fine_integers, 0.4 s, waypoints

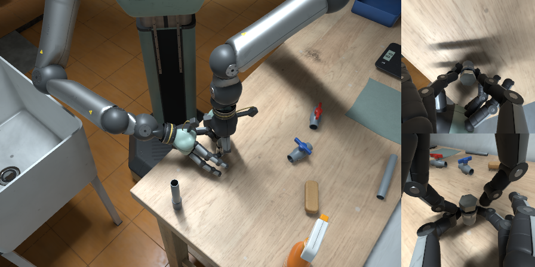R 507 140 52, 11 91 -39, 99 -10 4, 21, tips 0 -19 144, 23 78 145, 0 19 146, -23 78 145. L 509 143 80, 0 0 -100, 99 11 0, 35, tips 0 27 145, 23 -103 129, 0 -26 146, -23 -99 132. Camera 1068 32 940, -57 5 -82, 9 100 0
50667,13955,5173,-15810,-14631,-10877,2121,0,-1943,14406,2303,7781,14531,0,1948,14572,-2303,7799,14518,50887,14267,7956,-20895,-23436,23,3497,0,2685,14461,2303,-10286,12898,0,-2581,14639,-2303,-9932,13217

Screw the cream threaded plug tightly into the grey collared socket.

50642,13943,5138,-15815,-14629,-10876,687,0,688,13094,2303,7765,14540,0,-2077,12273,-2303,7789,14526,50872,14225,7973,-20905,-23422,30,2700,0,2285,14461,2303,-10283,12916,0,-2171,14633,-2303,-10206,12925
